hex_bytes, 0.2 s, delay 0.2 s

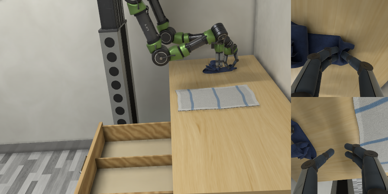R 372 697 1808, 1 100 6, -20 6 -98, 25, tips 0 -22 146, 12 21 146, -12 21 146. L 489 799 2010, 1 100 0, 100 -1 8, 4, tips 0 12 145, 12 -10 147, -12 -9 147. Base. Camera 1597, -4 43 90, 99 10 0

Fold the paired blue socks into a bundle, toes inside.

7FC8067FC800800800CBC8008008008008008008008008008017C0734800800800FFF8007E2803800819804800824804800800800
